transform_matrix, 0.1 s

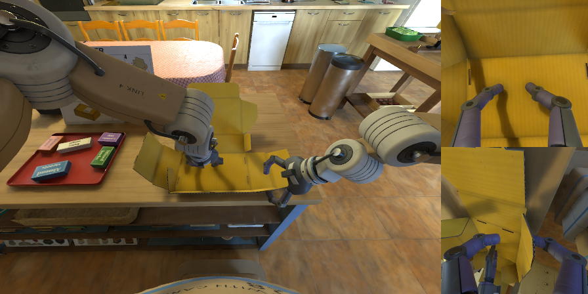R 351 -138 41, 30 45 -84, -94 -2 -34, 45, tips 0 -31 130, 0 31 131. L 434 50 20, 38 0 -92, 0 -100 0, 38, tips 0 27 147, 0 -27 147. Base. Head 0 48. Camera 100 -3 482, 67 0 -74, 0 -100 0
right matrix: 0.166 -0.941 0.296 0.351 -0.892 -0.016 0.451 -0.138 -0.419 -0.339 -0.842 0.041; gripper: 0.045; thumb: 0.000 -0.031 0.130; index: 0.000 0.031 0.131
left matrix: 0.924 0.001 0.382 0.434 0.001 -1.000 0.003 0.050 0.382 -0.002 -0.924 0.020; gripper: 0.038; thumb: 0.000 0.027 0.147; index: 0.000 -0.027 0.147
base: 0.000 0.000 0.000
head: 0.000 0.839

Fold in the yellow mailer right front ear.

right matrix: 0.161 -0.945 0.284 0.380 -0.892 -0.016 0.452 -0.132 -0.422 -0.326 -0.846 0.050
left matrix: 0.929 -0.004 0.371 0.433 -0.004 -1.000 0.001 0.052 0.371 -0.002 -0.929 0.008; gripper: 0.041; thumb: 0.000 0.025 0.147; index: 0.000 -0.032 0.150
